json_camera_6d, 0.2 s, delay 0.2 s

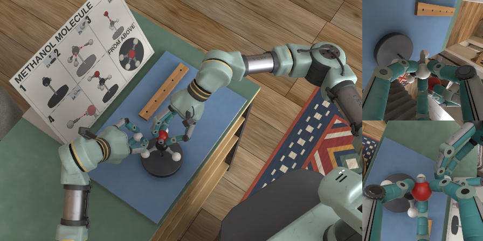R -48 36 1381, -58 69 44, -70 -69 17, 28, tips 0 -23 146, 17 10 146, -19 11 146. L -119 45 1389, 49 -17 85, -15 -98 -10, 18, tips 0 17 145, 14 -8 146, -16 -9 146. Base. Camera 1444, 3 -42 -91
{"right": {"position": [-0.048, 0.036, 1.381], "rotation": [-0.419, 0.211, -0.883, -0.702, -0.692, 0.168], "gripper": 0.028, "thumb": [0.000, -0.023, 0.146], "index": [0.017, 0.010, 0.146], "middle": [-0.019, 0.011, 0.146]}, "left": {"position": [-0.119, 0.045, 1.389], "rotation": [-0.857, 0.080, 0.509, -0.153, -0.983, -0.104], "gripper": 0.018, "thumb": [0.000, 0.017, 0.145], "index": [0.014, -0.008, 0.146], "middle": [-0.016, -0.009, 0.146]}, "base": [0.000, 0.000, 0.000]}

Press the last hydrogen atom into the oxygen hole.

{"right": {"position": [-0.048, 0.037, 1.381], "rotation": [-0.420, 0.210, -0.883, -0.702, -0.692, 0.169], "gripper": 0.013, "thumb": [0.000, -0.015, 0.143], "index": [0.007, 0.004, 0.141], "middle": [-0.008, 0.004, 0.141]}, "left": {"position": [-0.064, 0.094, 1.331], "rotation": [-0.758, -0.558, 0.338, 0.408, -0.809, -0.423], "gripper": 0.003, "thumb": [0.000, 0.005, 0.140], "index": [-0.001, 0.001, 0.137], "middle": [-0.001, -0.001, 0.137]}, "base": [0.000, 0.000, 0.000]}
